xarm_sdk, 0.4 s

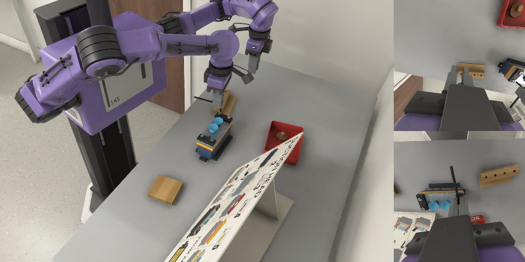R 359 165 130, 0 0 -100, -35 94 0, 5. L 346 378 147, 0 -1 -100, 27 -96 1, 15. Base. Camera 819 -470 808, -45 53 -72, 75 66 1
right.set_servo_cartesian([359.5, 165.3, 130.3, 179.8, -0.2, -159.7])
right.set_gripper_position(43)
left.set_servo_cartesian([345.6, 377.9, 147.2, 179.6, 0.1, 15.8])
left.set_gripper_position(140)
base.move(0.0, 0.0, 0.0)

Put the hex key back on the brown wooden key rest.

right.set_servo_cartesian([386.2, 119.5, 172.9, 162.6, -0.2, -159.7])
right.set_gripper_position(1)
left.set_servo_cartesian([345.8, 302.4, 170.6, 172.6, -8.6, -27.4])
left.set_gripper_position(267)
base.move(-0.1, 0.0, 0.0)
